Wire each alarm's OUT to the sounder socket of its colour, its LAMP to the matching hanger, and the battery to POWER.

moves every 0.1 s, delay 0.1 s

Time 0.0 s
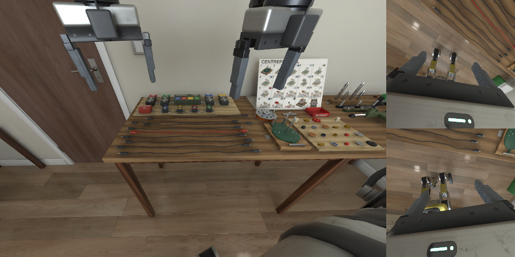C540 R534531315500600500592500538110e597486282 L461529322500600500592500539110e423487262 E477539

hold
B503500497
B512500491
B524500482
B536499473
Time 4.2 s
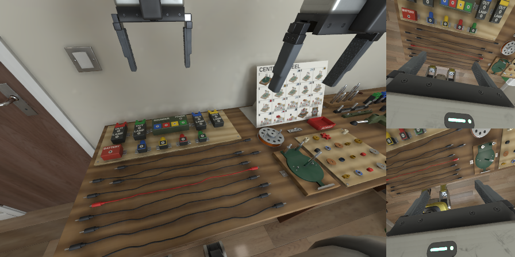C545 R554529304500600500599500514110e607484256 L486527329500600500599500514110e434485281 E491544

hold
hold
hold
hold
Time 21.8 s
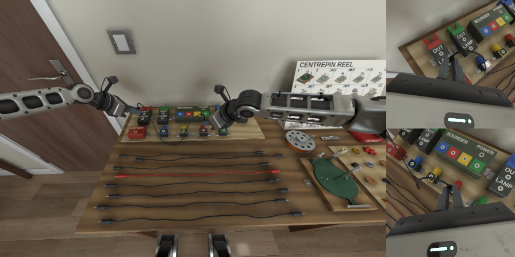C547 R512598347453576544569500573010e601542289 L438597365548573549572499430010e383535275 E500547

R500509500 L500510500
R500508500 L500508500
R500507500 L500508500
R500508500499500499500 L499508499499500501500
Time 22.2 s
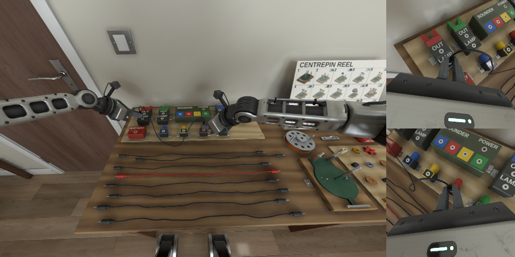C547 R512602347453576544569500573010e600544289 L438602365548573549572500430010e383537276 E500547

R500510500 L499512499
R501513499497500498500 L500515500497500502500
R501515499497501497500 L499515499497500503500
R501518499496501497500 L499517499497500503500
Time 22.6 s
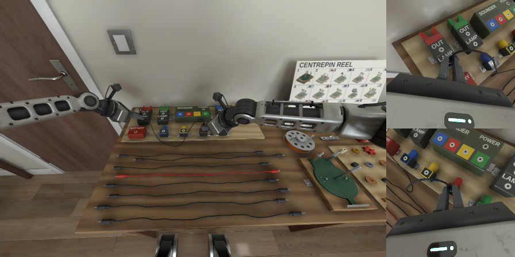C547 R512604347453577544568500573010e599545290 L438604365548573549572500431010e384538277 E500547

R501518499496500497500 L499517499496500502500
R501517499 L499517499
R501518499496500497500 L499519499496500503500
R501519498
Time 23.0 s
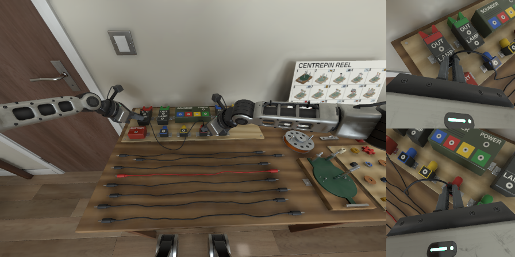C547 R512606348454577544569499573010e598546291 L438605366547574549572500431010e384539279 E500547

R501518499 L499518499496500502500
R501514499497500498500 L499514499497500501500
R501510499498500499500 L499510499498500500500
R500505499499500500500 L500505500499500499500e500498501
